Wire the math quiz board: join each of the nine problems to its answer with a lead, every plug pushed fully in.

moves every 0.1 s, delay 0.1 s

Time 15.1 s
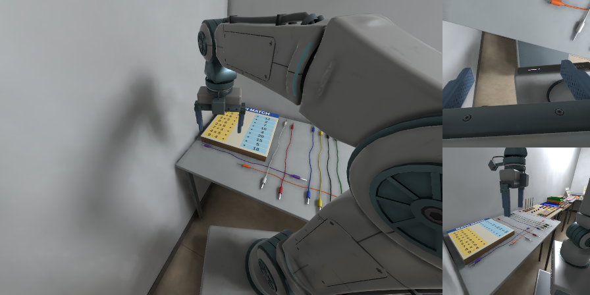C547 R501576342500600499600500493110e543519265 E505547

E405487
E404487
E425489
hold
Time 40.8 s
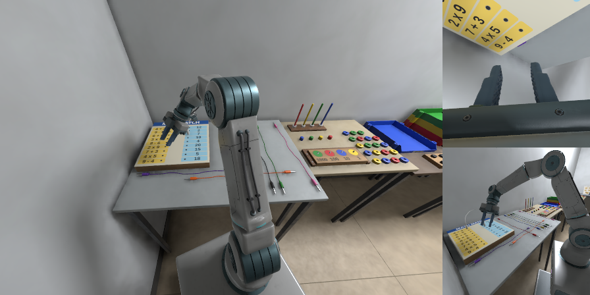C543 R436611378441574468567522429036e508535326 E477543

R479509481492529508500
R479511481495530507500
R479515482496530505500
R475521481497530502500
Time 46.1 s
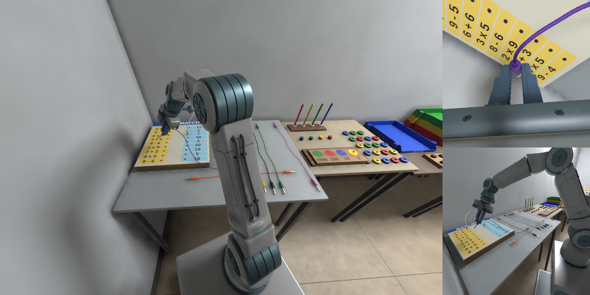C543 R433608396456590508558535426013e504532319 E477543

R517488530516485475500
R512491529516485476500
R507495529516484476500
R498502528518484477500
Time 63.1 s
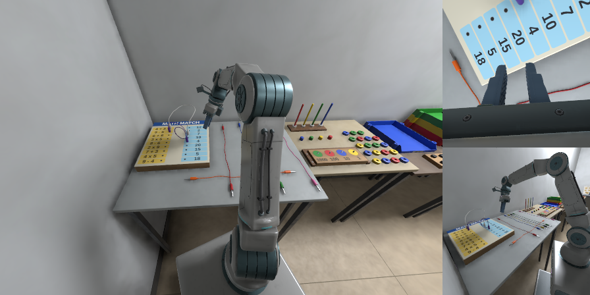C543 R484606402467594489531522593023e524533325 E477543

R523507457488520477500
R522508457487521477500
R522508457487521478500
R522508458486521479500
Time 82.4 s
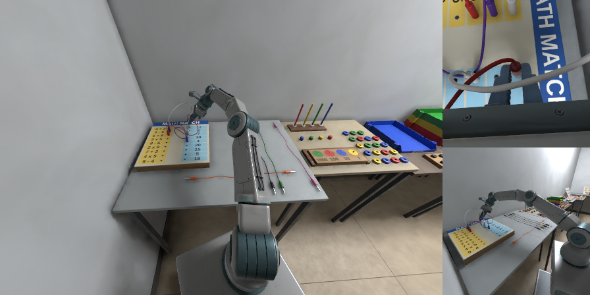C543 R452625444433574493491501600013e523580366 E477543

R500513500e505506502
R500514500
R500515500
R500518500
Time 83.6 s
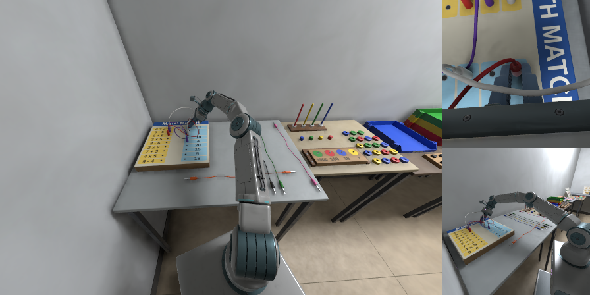C543 R452631444433574494491501600013e526582367 E477543

hold
hold
hold
hold
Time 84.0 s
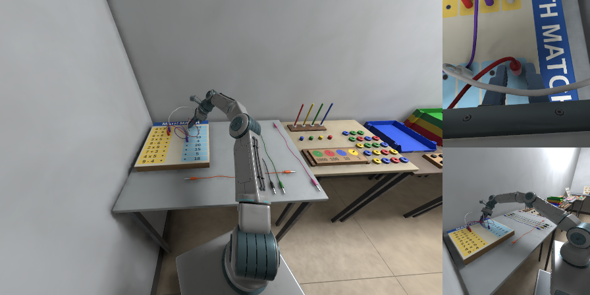C543 R452631444433574493492502600023e525582367 E477543

hold
R503495500
R509489500
R519478501
R528469502500501499500
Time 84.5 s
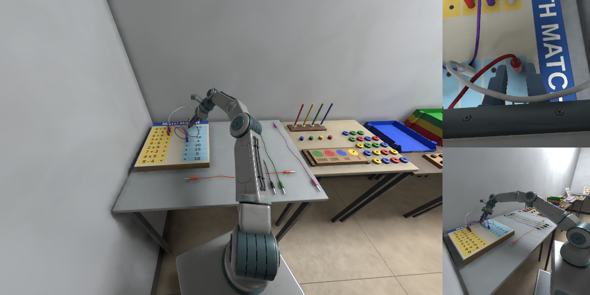C543 R454628444433574493492502600023e526581367 E477543

R537459502498504495500
R543456499496508490500
R545460491493512485500
R546468480490516481500
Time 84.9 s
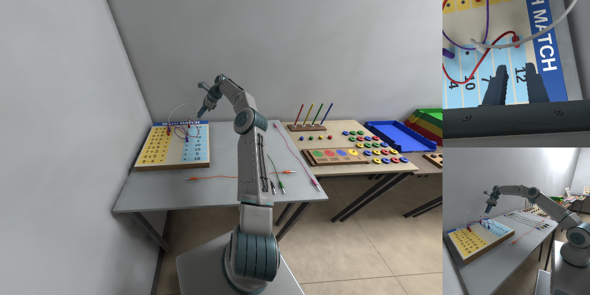C543 R470612444440580495500506600023e529574363 E477543

R543480470488518478500
R539491463486519477513
R535500458484518478500
R534504455483518479500
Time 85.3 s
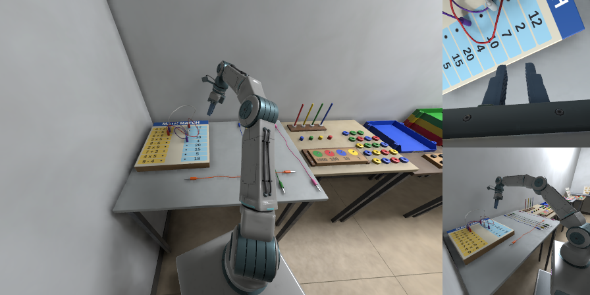C543 R487605432466594492529518594035e531558353 E477543

R534506451483518480500
R534507449482519480500
R536507448482519481500
R537507448483520481500
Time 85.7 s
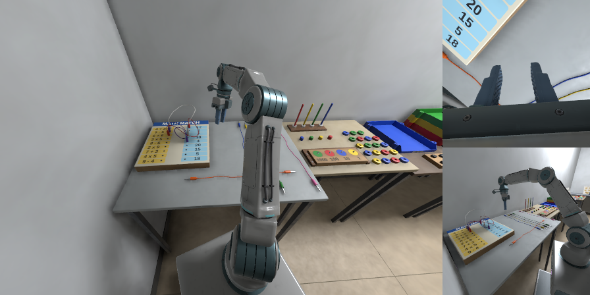C543 R502607412489596475559527576036e531546343 E477543

R537507447484520481500e504484480
R535508448484521481500
R535509449484521481500
R533509449484522482500
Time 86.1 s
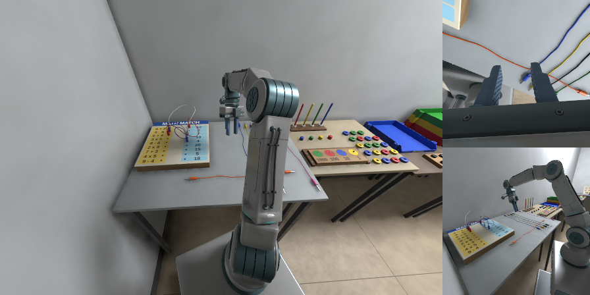C543 R517610390504589455584521549036e532539334 E477543

R531514450483522483500
R530520452482521485500
R527528452484519488500
R525533453487515490500
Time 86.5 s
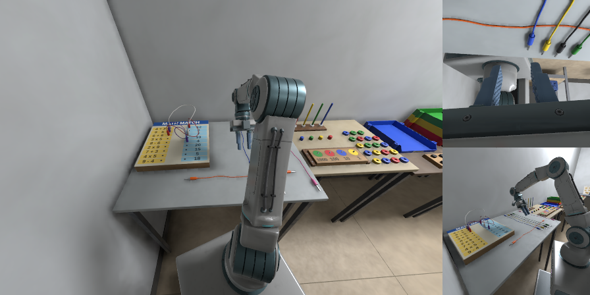C543 R530616370506575434598507518036e533536329 E477543

R521534458491509494500
R516532466495504497500
R511523476
R507514486
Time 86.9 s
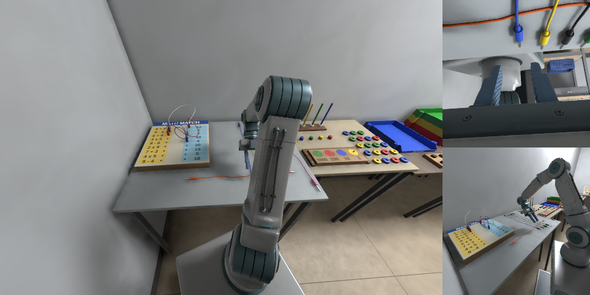C543 R538630354504567426600500505036e536536329 E477543

R503507494
hold
hold
hold
R500503500500500500490
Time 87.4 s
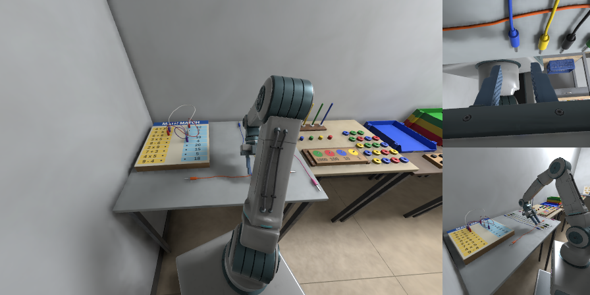C543 R539632352504567426600500505036e537536328 E477543

R500507499
R500514498
R500519497500499500500
R500519497
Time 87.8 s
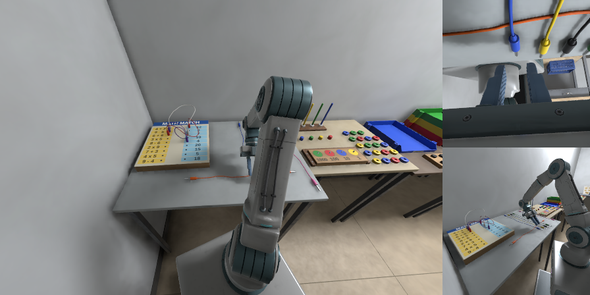C543 R539635351504567426600500505026e537537330 E477543

R500517499e506507509
R500513500
R501509500
R500504499
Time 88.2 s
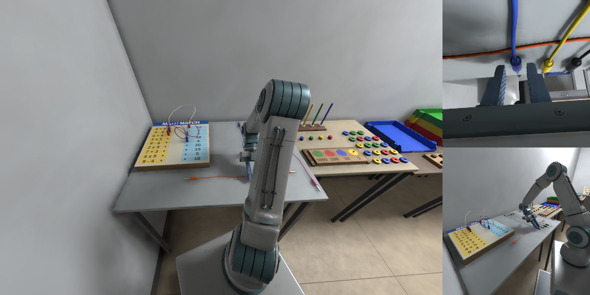C543 R539642351504567426600500506026e539540333 E477543

hold
R500500500
R500500500500500500474
hold
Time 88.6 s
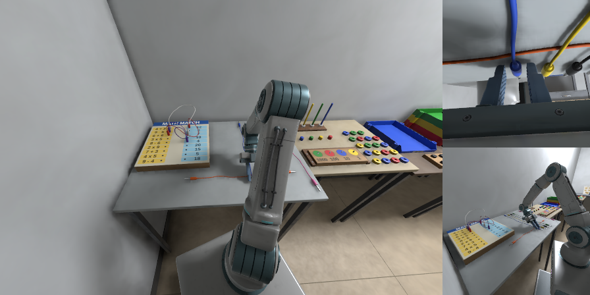C543 R539643351504567426600500506026e539540334 E477543

hold
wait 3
R499494501
R498485502
R495471503
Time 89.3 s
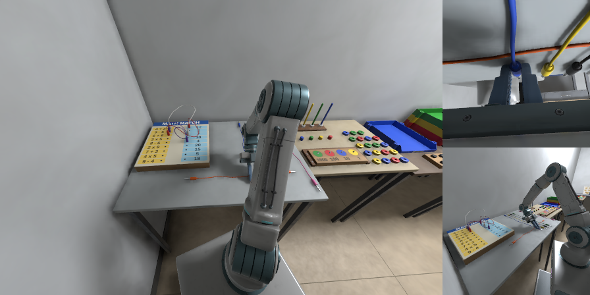C543 R539643351504567426600500506013e539540334 E477543

R492459506
R482452512500501499500
R471453519500502499500
R457464526500503500500
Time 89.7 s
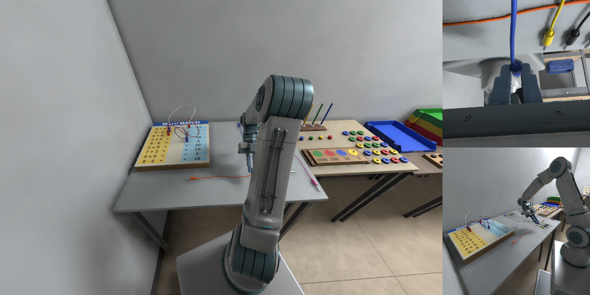C543 R535628354504567426600500506013e535535327 E477543

R449477530501503501500
R444486533506503501500
R442488533513503500500
R441487532521504500500
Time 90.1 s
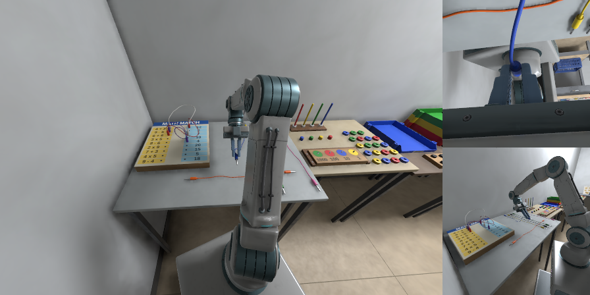C543 R516616365502570428600500502013e529536329 E477543

R441485531527504500500
R441484530531503500500
R440484530533503500500
R439485529534503500500
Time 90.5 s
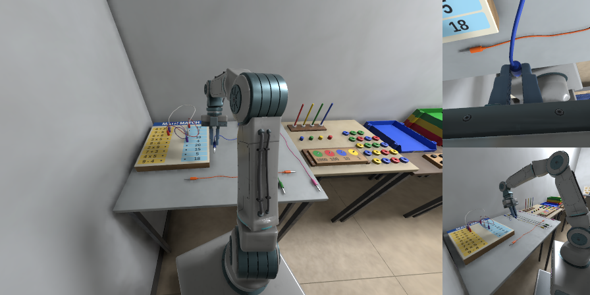C543 R492610377499590456600500498013e521533324 E477543

R440485528534504499500
R439485527533503499500
R439487526533503498500
R440492525533502497500
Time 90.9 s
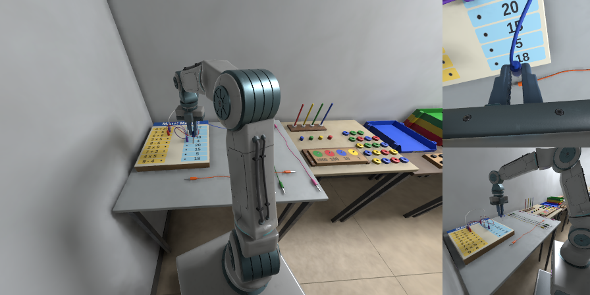C543 R467604388500600501600500493013e513529315 E477543

R440499524534501497500e475503496
R441510524533500497500
R444520523530499498500
R451529525524499498500
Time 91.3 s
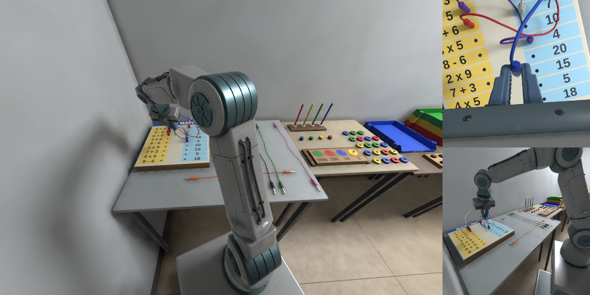C543 R443604398504589545600500490013e502530313 E477543

R460534528517499498500
R474533529509499499500
R486528526
R496519521
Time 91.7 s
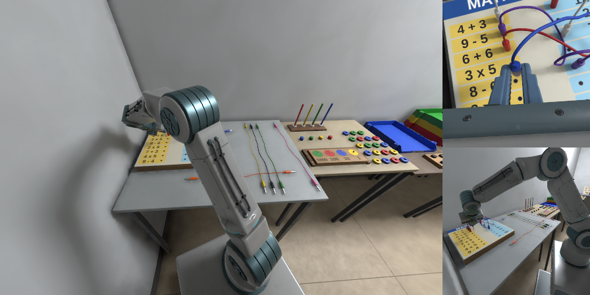C543 R426616408506575566600500491013e487539319 E477543

R498513515
R500507508
hold
R500500500
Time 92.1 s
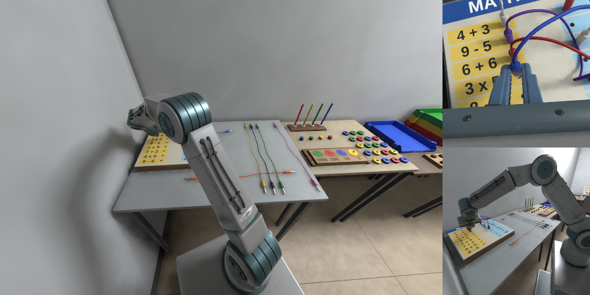C543 R424622415506575566600500491013e483544324 E477543

hold
hold
hold
R501502500
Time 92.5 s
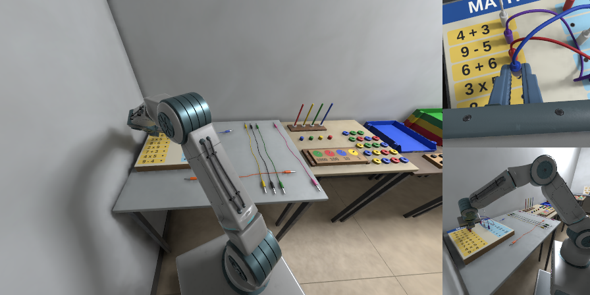C543 R424622415506575566600500492013e483544324 E477543

R501504501501500500500
R501507501
R500510500
R500511499
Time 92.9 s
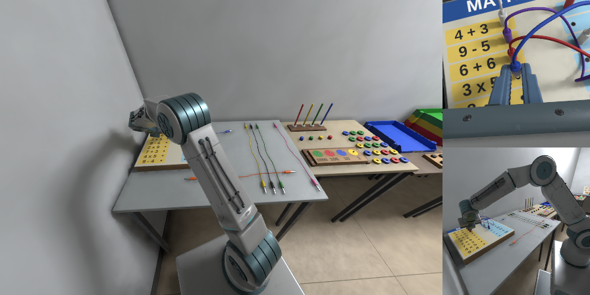C543 R425624415506574567600500491013e482544324 E477543

R500511500
R500511500
R500511500
R500514500
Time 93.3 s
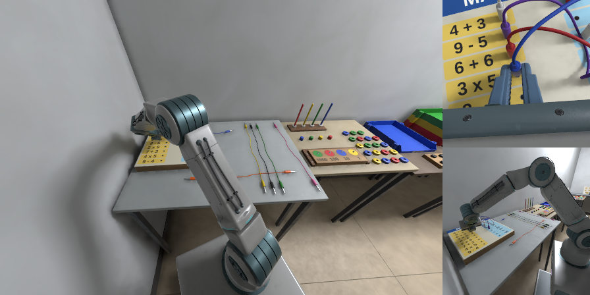C543 R424628415506574567600500491013e481545325 E477543

R500516500
R500516500
R500520500
R500519500
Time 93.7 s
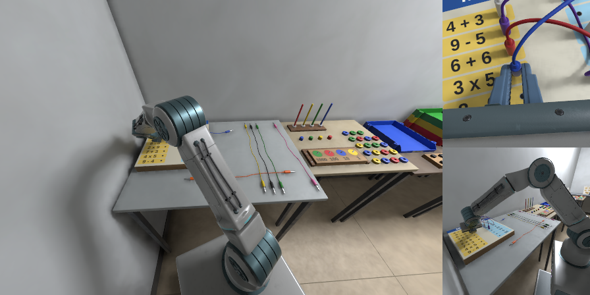C543 R424631415506573568600500491013e479546325 E477543

R500514500
hold
hold
R500507500
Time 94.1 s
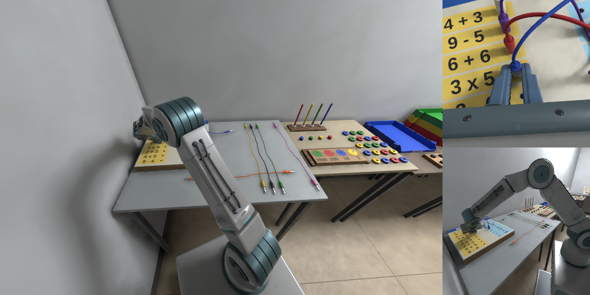C543 R424632416505572569600501491013e478547325 E477543

R500501500
R500499500
R500499500499500500510
hold
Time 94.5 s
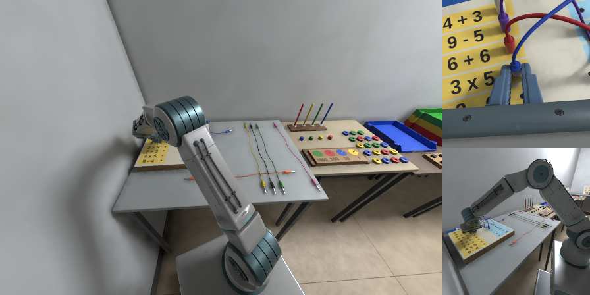C543 R425632415506574567600500492018e479547325 E477543

hold
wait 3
R502500501
hold
hold
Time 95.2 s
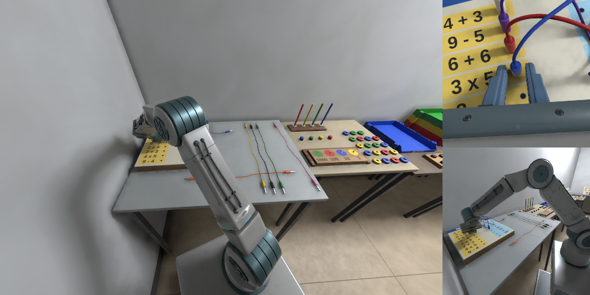C543 R425632415506574567600500491023e479547325 E477543

R500499500
hold
R500499499
R500496496
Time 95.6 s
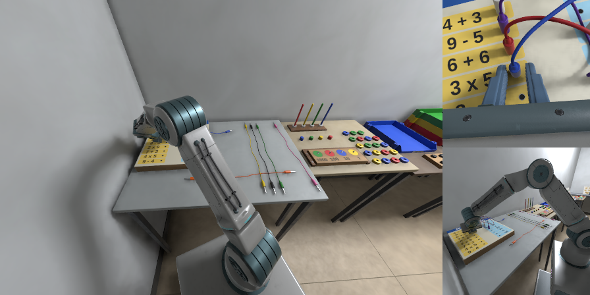C543 R425632415506574567600500491023e480546325 E477543

R499490491
R498481483500500497500
R498474476501500493500
R497471473502499483500
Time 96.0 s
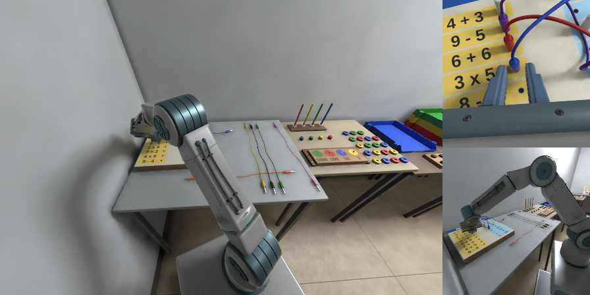C543 R425628412507574567600499491023e481544322 E477543

R499472474502497475500e489500489
R500472475499491472500
R506470477494485475500
R513471482490480480500
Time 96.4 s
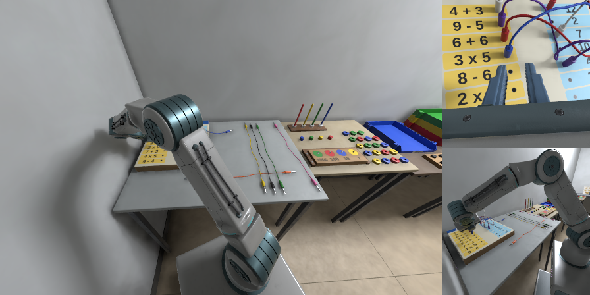C543 R425616401524568569595469498023e479542316 E477543

R522477490487478483513
R529485501485476485500
R532493510484476486500
R533499516484476487500
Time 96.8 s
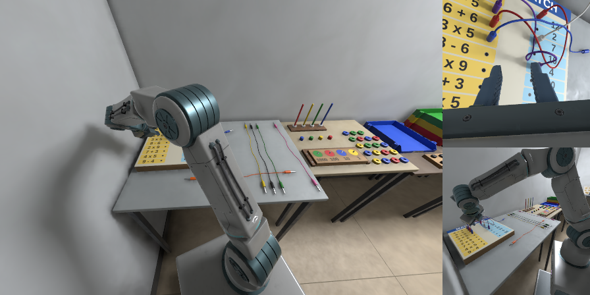C543 R432606396521573565579449532036e489535313 E477543

R532502518484476486500
R531503518483477485500
R529503519484477484500
R529504519485477483500
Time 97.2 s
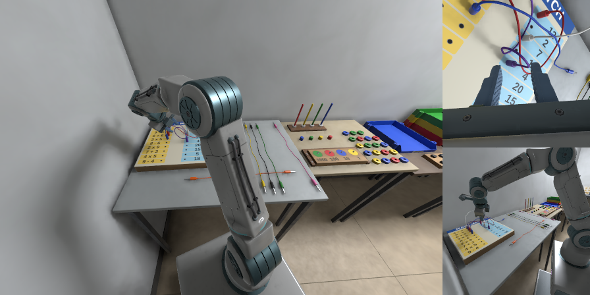C543 R445606403516583553552447567036e499533317 E477543

R529503518486477482500
R527503518487478481500
R526503517489478479500
R525503517492478478500
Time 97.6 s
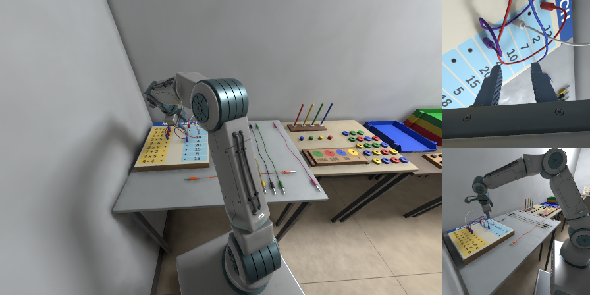C543 R457608411523588541513455588036e502536324 E477543

R525502517494479477500
R527502518496481475500
R529504519497484474500
R537506524496489474500
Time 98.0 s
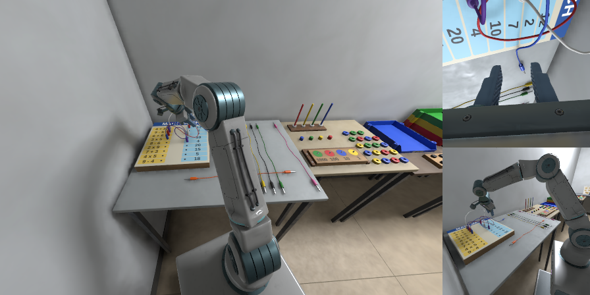C543 R468609418539582542473466590036e501539329 E477543

R546508529494495476500e498519524
R551514532492499481500
R553521531491500487500
R550528529492500492500
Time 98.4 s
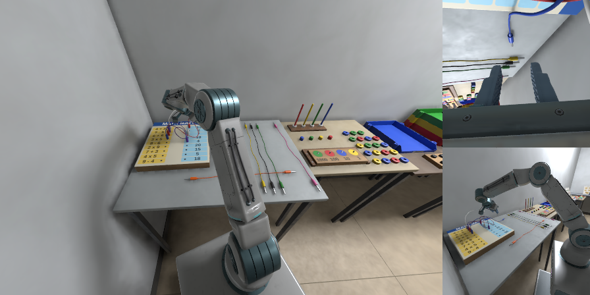C543 R485612430559569541455486588036e500546338 E477543

R547533527493500494500
R540535523
R532532518498500498500
R521523512
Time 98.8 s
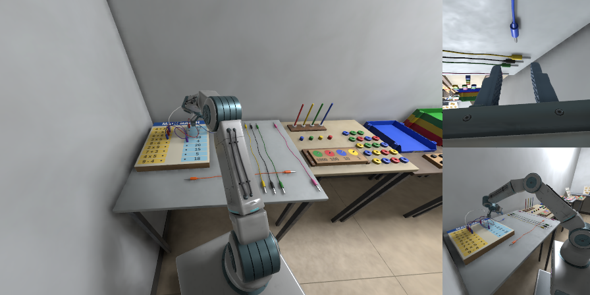C543 R504625441566567534455499589036e504556348 E477543

R512515508
R506506503
hold
R500500500
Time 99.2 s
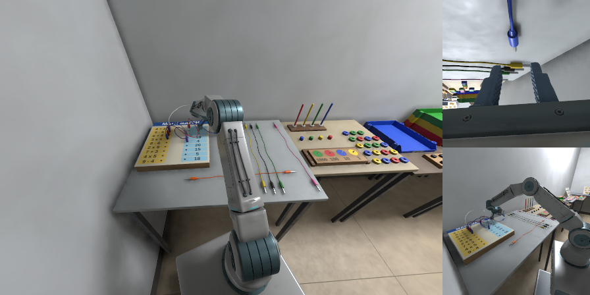C543 R511633445567567534455500589036e506559352 E477543

hold
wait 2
R500503500500500500490
R501507500
R503514500
